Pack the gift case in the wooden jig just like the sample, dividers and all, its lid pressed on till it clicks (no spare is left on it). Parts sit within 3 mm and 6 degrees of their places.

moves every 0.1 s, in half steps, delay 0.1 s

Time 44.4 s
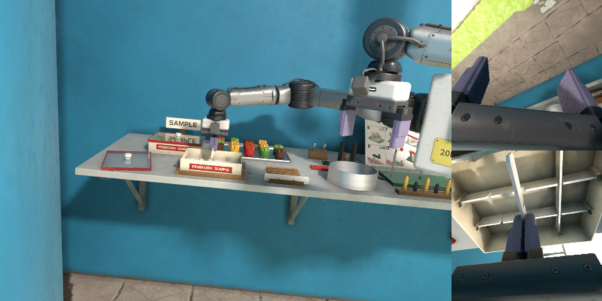C514 R495584578499600499600501495002e573529601 L571534423500600500435500576094e642498384

R500512500502500499500
R500524500
R500534500
R500536500
R500536500
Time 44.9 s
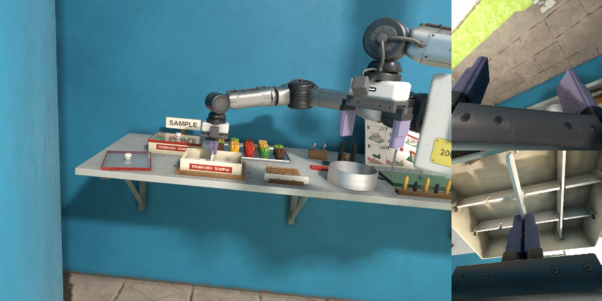C514 R494589578500600500600500495002e572529600 L571534423500600500435500576094e642498384

R500536500
R500534500
R500530500
R500518500
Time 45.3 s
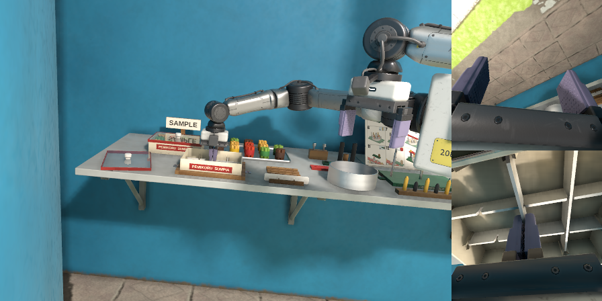C514 R494596578500600500600500495002e571530599 L571534423500600500435500576094e642498384

hold
hold
R500500500500500500528
hold
hold
